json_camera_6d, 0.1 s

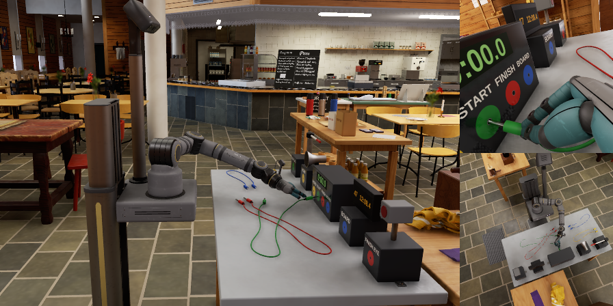R 301 177 1625, 86 49 18, 7 23 -97, 0, tips 12 34 104, 16 41 105, 6 36 57. Base. Camera 588, 2 -97 -23
{"arm": {"position": [0.301, 0.177, 1.625], "rotation": [0.513, -0.843, -0.163, 0.072, 0.232, -0.970], "gripper": 0.000, "thumb": [0.012, 0.034, 0.104], "index": [0.016, 0.041, 0.105], "middle": [0.006, 0.036, 0.057]}, "base": [0.000, 0.000, 0.000]}

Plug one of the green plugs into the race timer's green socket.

{"arm": {"position": [0.303, 0.176, 1.625], "rotation": [0.513, -0.843, -0.163, 0.072, 0.231, -0.970], "gripper": 0.000, "thumb": [0.014, 0.046, 0.100], "index": [0.017, 0.029, 0.100], "middle": [0.006, 0.037, 0.055]}, "base": [0.000, 0.000, 0.000]}
